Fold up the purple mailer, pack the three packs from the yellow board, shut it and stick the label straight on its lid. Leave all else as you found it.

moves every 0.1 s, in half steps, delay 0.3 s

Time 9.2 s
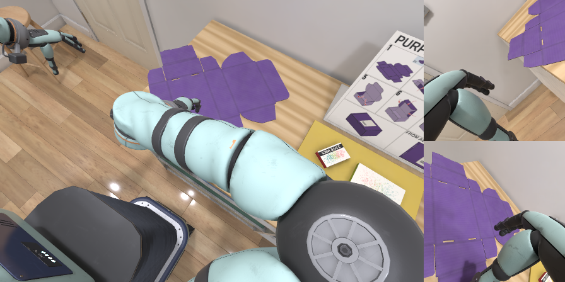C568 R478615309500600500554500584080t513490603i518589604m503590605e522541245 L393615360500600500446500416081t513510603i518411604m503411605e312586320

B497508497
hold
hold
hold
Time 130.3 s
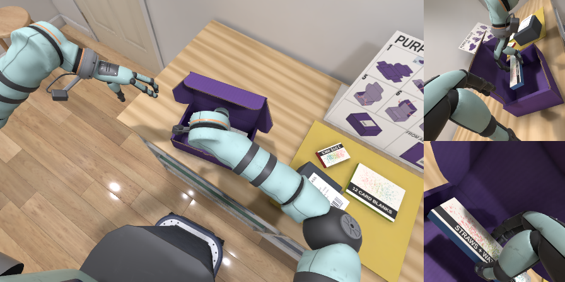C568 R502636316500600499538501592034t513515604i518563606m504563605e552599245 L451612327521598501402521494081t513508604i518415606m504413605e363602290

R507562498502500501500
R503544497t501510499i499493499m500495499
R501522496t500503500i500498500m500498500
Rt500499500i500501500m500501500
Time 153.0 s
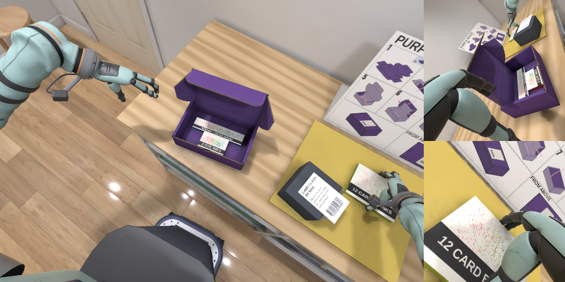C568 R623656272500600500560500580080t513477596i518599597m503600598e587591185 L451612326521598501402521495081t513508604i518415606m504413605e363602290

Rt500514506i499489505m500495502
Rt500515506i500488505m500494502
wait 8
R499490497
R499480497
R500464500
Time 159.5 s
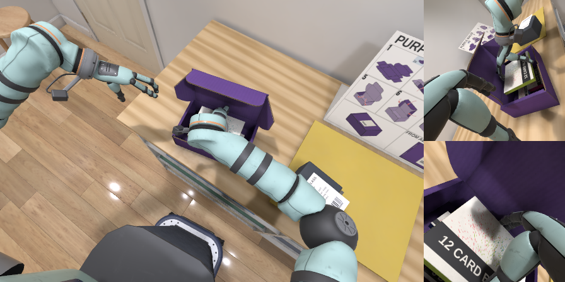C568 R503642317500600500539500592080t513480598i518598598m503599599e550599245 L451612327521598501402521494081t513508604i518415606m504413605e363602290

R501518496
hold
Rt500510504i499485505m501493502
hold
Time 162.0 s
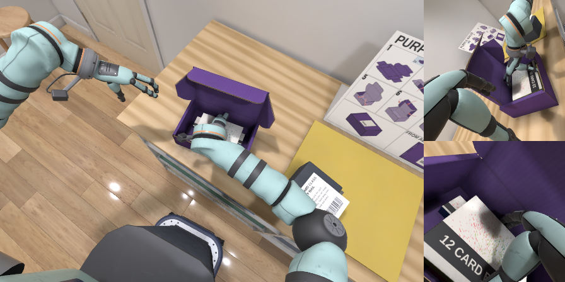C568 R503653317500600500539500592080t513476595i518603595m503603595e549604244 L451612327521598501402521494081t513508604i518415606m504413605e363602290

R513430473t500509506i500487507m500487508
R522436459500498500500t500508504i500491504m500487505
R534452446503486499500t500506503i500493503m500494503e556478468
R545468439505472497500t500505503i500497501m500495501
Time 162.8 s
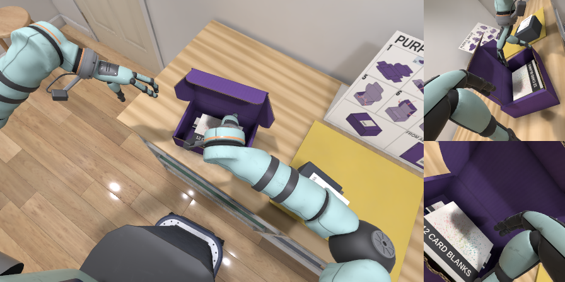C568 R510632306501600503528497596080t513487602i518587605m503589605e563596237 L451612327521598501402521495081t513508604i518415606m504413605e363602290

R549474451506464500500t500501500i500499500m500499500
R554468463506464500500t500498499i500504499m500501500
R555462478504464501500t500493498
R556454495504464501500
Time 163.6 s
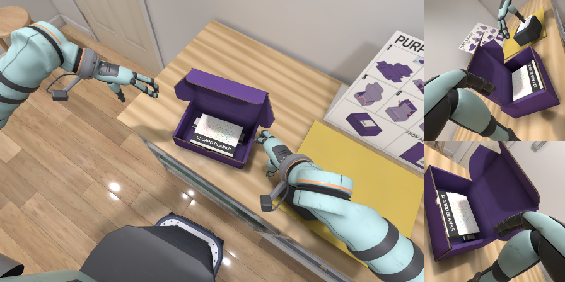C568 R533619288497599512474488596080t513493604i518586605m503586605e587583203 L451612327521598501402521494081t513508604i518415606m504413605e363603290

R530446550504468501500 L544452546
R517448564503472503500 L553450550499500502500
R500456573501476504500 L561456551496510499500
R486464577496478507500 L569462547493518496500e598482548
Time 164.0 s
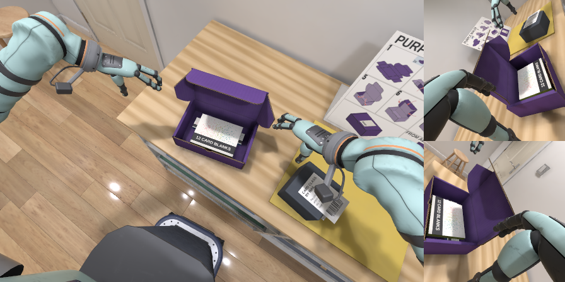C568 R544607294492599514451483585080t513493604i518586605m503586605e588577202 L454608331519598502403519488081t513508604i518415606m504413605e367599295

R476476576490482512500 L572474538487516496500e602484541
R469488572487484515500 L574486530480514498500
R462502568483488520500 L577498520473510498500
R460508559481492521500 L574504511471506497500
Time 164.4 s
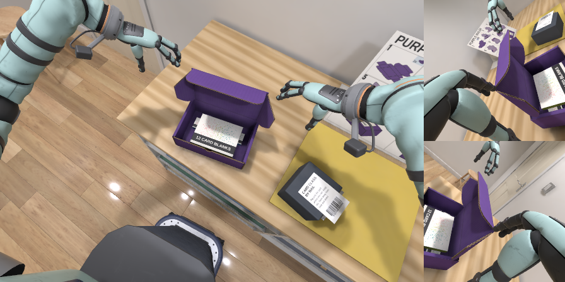C568 R545598310484598511435481574080t513493604i518586605m503586605e581576220 L468599342519598497402518493081t513508604i518415606m504413605e384592306

R473506531488494513500 L545504504482504498500
R489500507
hold
hold
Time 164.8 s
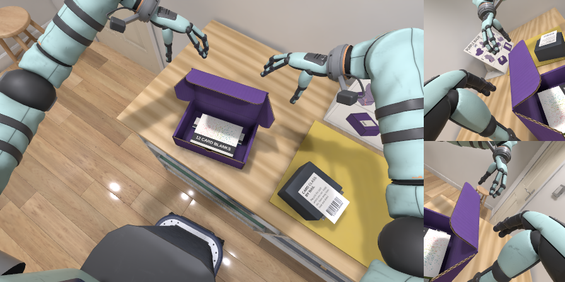C568 R537598326469595496431480569080t513493604i518586605m503586605e566574241 L485598347519595476402519498081t513508604i518415606m504413605e405588312

hold
R501500498
R501502498 L501500498
hold
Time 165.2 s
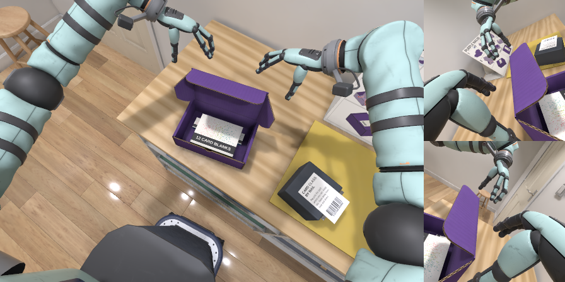C568 R536598327468595494430480569080t513493604i518586605m503586605e563574243 L486598347519595474402519498081t513508604i518415606m504413605e407587312

R497498495
hold
L499498497
hold
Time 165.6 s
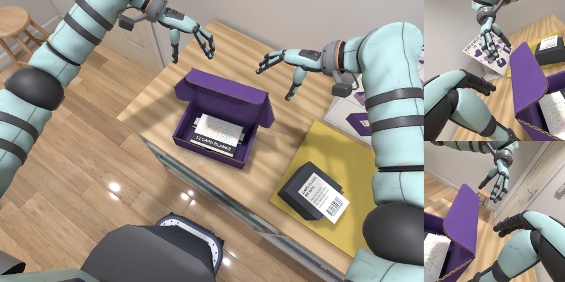C568 R536599327468595494430481569080t513493604i518586605m503586605e563574243 L486599347519595474402519498081t513508604i518415606m504413605e407587312

R499514497 L499514496
R496542499500498500500 L500542494500498500500
R494560500500496500500 L501560492500496500500
R493566502500494500500 L501566492
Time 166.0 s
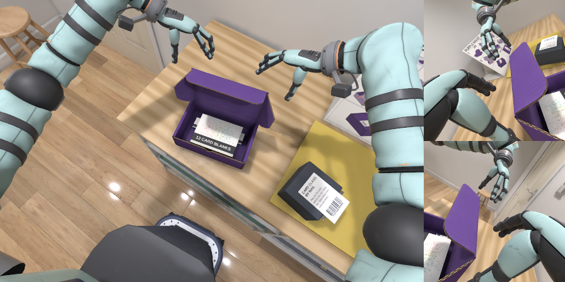C568 R536599327468595494430481569080t513493604i518586605m503586605e563574243 L486599347519595474402519498081t513508604i518415606m504413605e407588312

R490550499501502498500 L502550488500490500500
R482522490501520498500 L504522480502478501500
R478500483501530498500 L509500471503474499500
R477496480502532501500 L513494466501476498500
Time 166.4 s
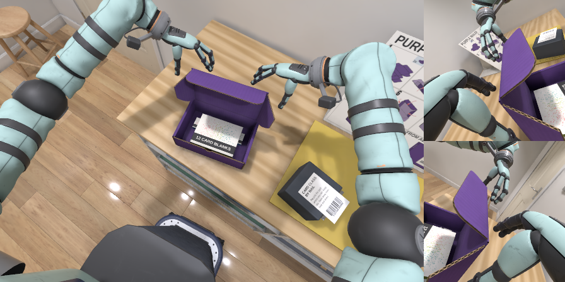C568 R535611328468594493428480567080t513493604i518586605m503586605e561581245 L487611346519595474402519496081t513508604i518415606m504413605e406595309

R473498481503524503500e528504471 L513498466501484496500
R468498483505510504500 L513500466502496492500
R469502480511500504500 L505504464506504489500
R472506470518494504500 L496510459514506483500
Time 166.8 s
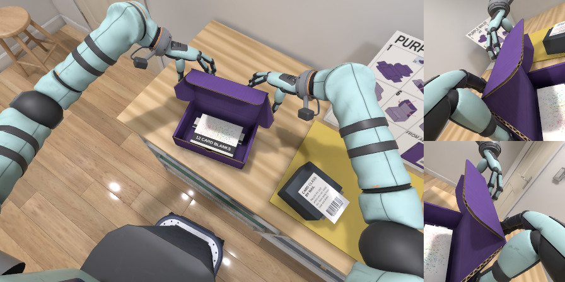C568 R531614326468595500442481580080t512493604i518586605m503586605e568585236 L489614341524595479404519479081t512508604i518415606m504413605e399600307

R475512459525492502500 L487514454519508481500t502499501
R478518451530492499500t502503501 L482518452523508482500
R480524450530490497500 L482524452524510484500t501496501i499500500m500501500
R480532450529488495500t503503501 L484534451523512486500t500491502i500504501m500503500e478554451
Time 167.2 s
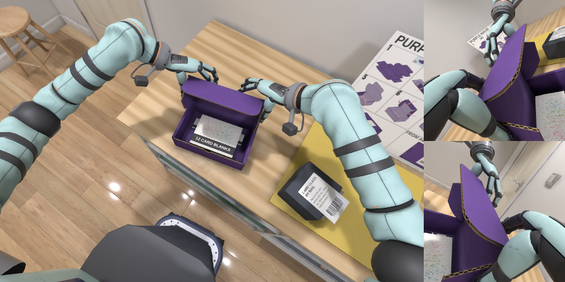C568 R524615322466594509445473579080t511491603i518586605m503586605e573588230 L490616334532593484406529481081t512508604i518415606m504413605e395607303

R481544454521482494500 L485542455518516491500t499490502e485546455
R481550460509476497500t503503501 L487548460509524499500t500495501i501503501m500501500e493530470
R486540472503478499500 L492540472504522501500t499498501m500502500e500516487
R492516487t502503500 L498518487t499500500m500501500
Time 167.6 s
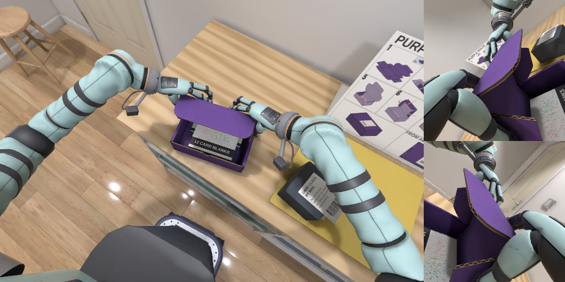C568 R520621311468591527438458567080t512492604i518586605m503586605e577598218 L486621324543590498410543494080t512507604i517415606m504414605e387618293

Rt501504500 Lt501499500i500502500
Ri500498501 Lt501499500i500501500
Rt501505501 Lt501499500m500499500
Li501499500
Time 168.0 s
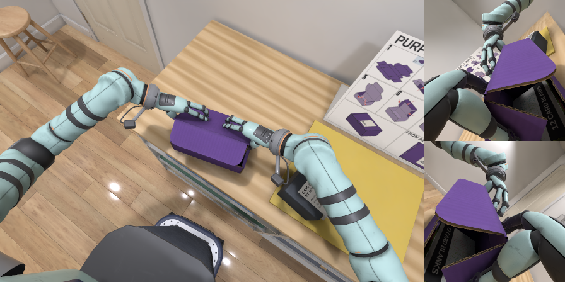C568 R517629306466590527429456555080t514492604i518587605m503586605e575605214 L485629318544590496410544507076t512505605i517416606m504417605e385623289

Lt501499501
Rt500503500
Ri501499500 Lt500499501
hold
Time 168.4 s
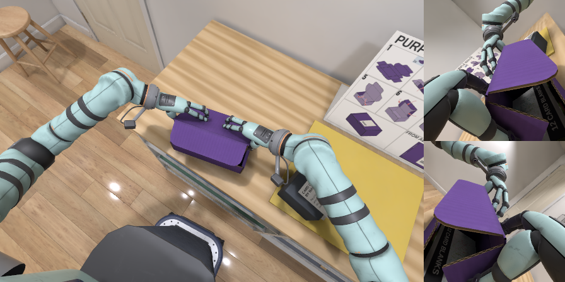C568 R517629305466590527429456556080t514494604i517586605m503586605e575605214 L485629318544590496410544508077t512506604i517417606m504416605e385622289

Rt500503501 L494500498499498496500t501493502i500504501m500502500
Rt500503501 L480504496499492483500t501480503i500512502m500506500
L472508495500486473500t501484503i500510502m500505500
L474510496500486468500t501495501i500505501m500501500
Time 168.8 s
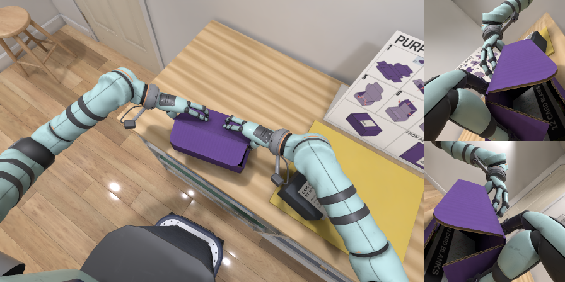C568 R517629305466590527429456556078t514495603i517585605m503586605e575605214 L485629318543590496410544507079t512507604i517415606m504416605e385622289

R506490495t499503500i501503499 L480510498500486466500t500504499
R521474488i500504499 L483512501502484467500i501502500
R529462476500506500500t499504502i500502499m500498500 L485512501503482470500
R521462460500516500500t499499501 L484510499505478472500t500501500
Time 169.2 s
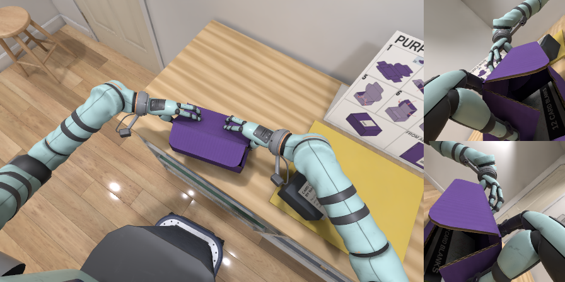C568 R517629305466590527429456556077t514495604i518583606m503586605e575605214 L480631318559581500419559500062t513495607i517420607m504420605e381630278

R510468449500524500500t500498500 L484508499503478478500t499502499
R500472441500532500500 L489506501502488488500m500501500
R492476441498534499500t500502499i500496500m500496500 Li500503500
R486480445498534499500t500507501i499495501m500497500 Lt500506499i500504500
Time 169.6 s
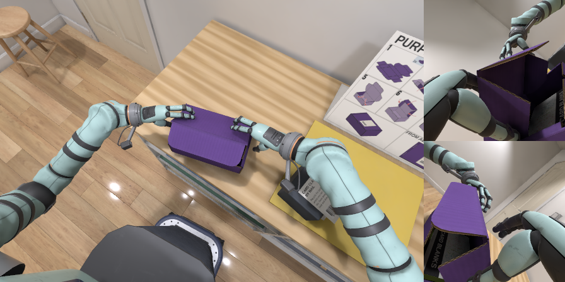C568 R522623300468590529433456560074t513497605i518584606m503585605e580600208 L477632319575565510436576492062t513494607i518421607m504419605e383639262

R480484458500534500500t500501500i500499500m500499500 Lt499505499m500502500
R473490473498536499500t500505500i500498500m500498500 Lt499504499i500505500m500503500
R469492484498536499500t501515500i500490501m500494500
R468494490498536499500t500499500i500500499m500499500 L498502499m500503500
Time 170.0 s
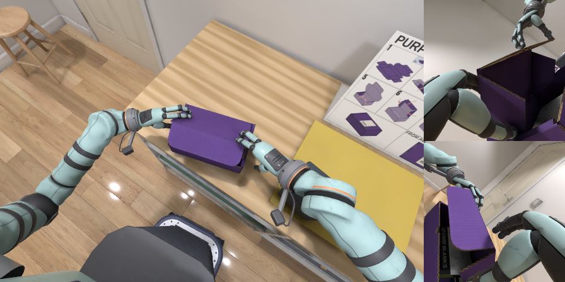C568 R521618288476590536450457575070t513498605i518581606m503582605e585594196 L476633319578561515440579489059t513491606i518421606m504420605e384641257

R466494494497536501500t500505500i500496500m500496500 Lt498505499
R466494502498536499500t500493499i500503499m501500500 Lt499506500i501503500m500501500
R465496516498538499500t500496499m500499500 Lm500499500
R462496540498538499500 Lt499507500i500502500
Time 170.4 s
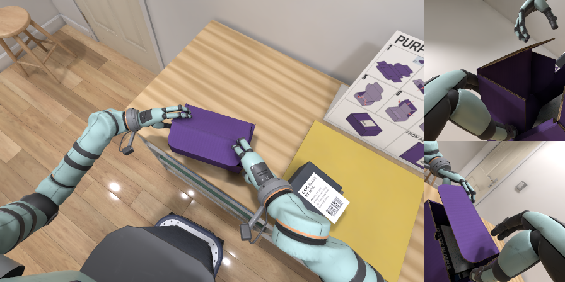C568 R515617283487591540472458586056t513508605i518575606m503578605e581605198 L476633319578561515440579489057t513491605i517421606m504422605e384641257

R460496559499536497500
R459498564501536498500
R464498554500530500500 Lt499508499
R481498527500516500500
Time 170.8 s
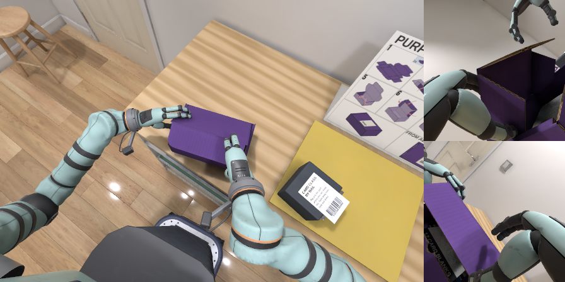C568 R508616288498591541497459591063t513502604i518578605m504578605e568616214 L476633319578561515440579489057t513491605i518420605m504423605e384641257

R496498507501504498500
hold
hold
hold
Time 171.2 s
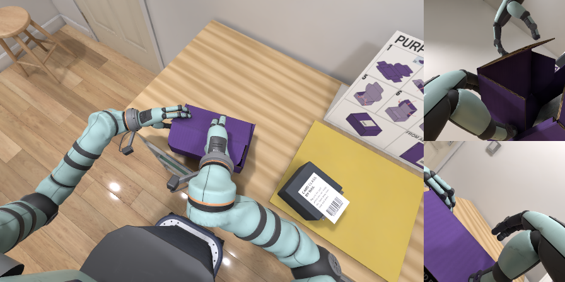C568 R501616299507591540516459590064t513501604i518578605m503578605e551621227 L476633319578561515440580489056t514490605i517420605m504423605e384641257

hold
R499496497
hold
hold
R498498499 L498492499
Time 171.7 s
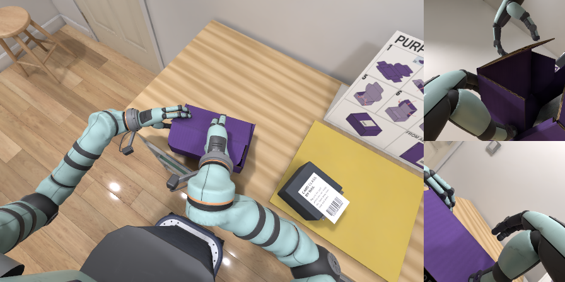C568 R502616299507591540516459590064t513501604i518578605m503578605e551621227 L476633319578561515440580489057t513491605i517420605m504423605e384641257

L496486499
L493488496500498500500
L488494490501494498500t500503500
L492498491
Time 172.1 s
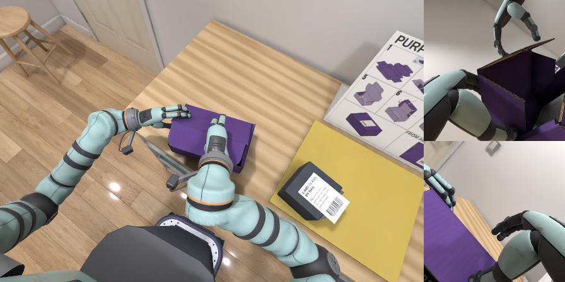C568 R501616299507591540516459590064t513501604i518578605m503578605e551621228 L476632319578561515440579489060t512494605i517421605m504423605e384641257

L497504495
L501508496
L501510498t501502500
L503510499i501502500
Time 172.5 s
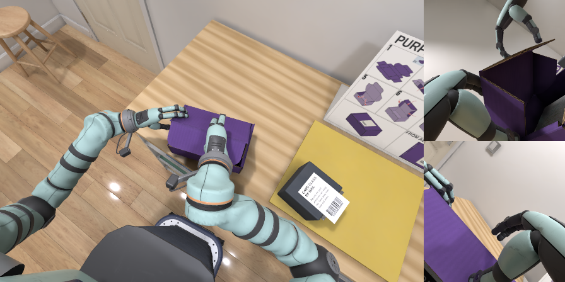C568 R501616299507591540516459590064t513501604i518578605m503578605e551621228 L474631318578560517441580487063t512498605i517421605m504422605e382641255

hold
hold
hold
R498506506487498502500t500502500 L507506498t501507500m500499500
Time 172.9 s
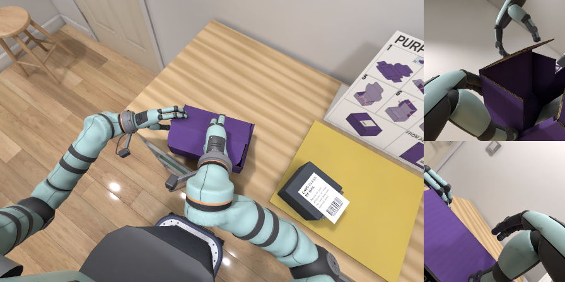C568 R501616299507591540516459590064t513501604i518578605m503578605e551621228 L474632318578560517441580487060t512493605i517418605m504422605e382642255

R496516513473494504500t500510501i500494501m500497500 L509506497t500510500i500501501m500496500
R497520516475494505500t500503500i500498500m500498500 Lt501513500i500498501m500493500
R500522515484496503500t500504500i500496500m500495500e499490508 Lt501514499i500497501m500493500
R504524514491498501500e505492504 Lt501518498i500497500
R508526515493500502500t501505500i500498500m500498500e504496501 Lt502521496
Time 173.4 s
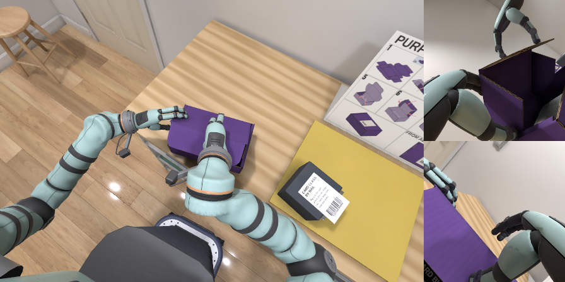C568 R500618300505595531514469594062t513503604i518577606m503577605e549621230 L474632318578561517441580487060t512492605i518418605m504421605e382641255

R508526519489500503500t501508500i500497500m500498500 L506508500500500500500t502523495
R507524519487500502500m500499500 Lt503525493
R504524508500500500500t500499500i500499500 Lt504527492
R500526494515500499500t500498500 Lt504529491
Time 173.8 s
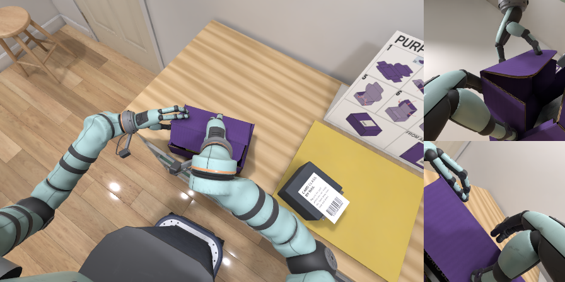C568 R501624303503598522513478597055t513506604i518574606m504573605e550619231 L474632317578560517441580487065t511493607i517415606m504415605e382641255

R497526484520500498500 Lt504531490
R497526482520500498500 Lt505532490
R497528484518500497500t499502500 Lt506532489
R497528484513500498500t499502500i500499500m500499500 L503512499
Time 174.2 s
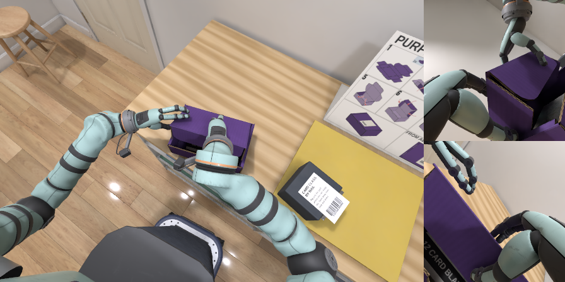C568 R501629305503598521513479597054t513505604i518573605m504572605e550620229 L474632318578561517441579487067t511495606i517416606m504415605e382641255

R495520488503500499500t500501500i500499500m500499500 L503506499t507532488
R497510491491500501500t500501500i500499500m500499500 L501496498t508533487
R497506491482500503500t500499500i500500501m500499500 L493480502499500502500t508532486
R497506489478500503500t500498500i500501500m500499500e492496512 L484462505499502502500t502508496
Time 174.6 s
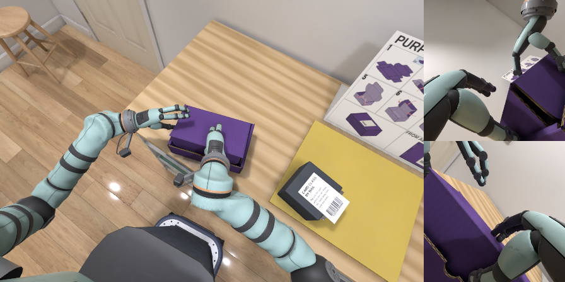C568 R500635302505594534513466593059t513503604i518575605m504575605e552625222 L475631318578560517441580487069t511497606i517416606m504415605e382641256

R498506487480500504500t500496500i500502500m500501500 L481464507501508511500t496486507
R498510487485500501500t500494500i500505500m500504500 L484474510500514521500t495480510
R499514491489500501500i500505500m500504500 L488482513498516527500t496484507e477456566
R500514494493500502500t500497500i500505500 L488488513499518529500t498491503
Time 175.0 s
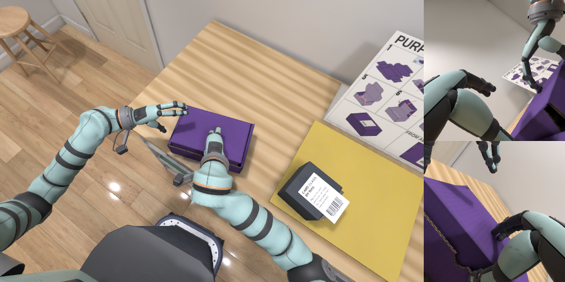C568 R500637300503597523514477596061t513503604i518576606m503577605e551625223 L473627319577562516439578487081t518528595i517416606m504415605e379639258

R499512496496500501500i500502499 L487490515499518529500
R501510498i500500499 L487490515499518529500
Ri500498500 L488490513499518531500
Rm501499501 L488492513499518531500
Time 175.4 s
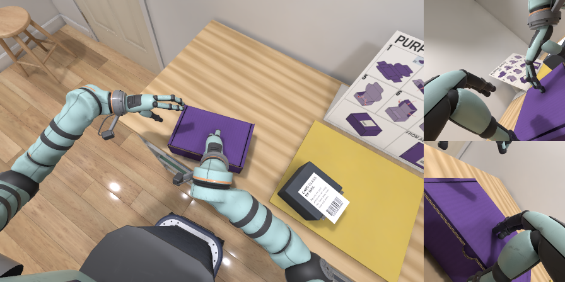C568 R499640298502599515514485598072t513497604i518582606m503583605e550625223 L469624321565576507425565495081t513509604i517416606m504415605e373630272

Rm501498501 L489492515499518529500
L489490513500516527500
Rm501497501 L494492506501510517500
L497496501500502506500
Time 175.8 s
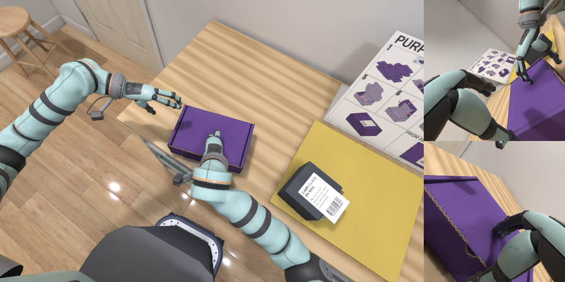C568 R499641298502599515514485598072t513497604i518581605m503583605e549626223 L466623325546589499412546506079t513507604i517416606m504415605e371617286

L501496498
L501496498500500500500
Rm500496502
R501500498497498501500t500504500i500497500m500495501
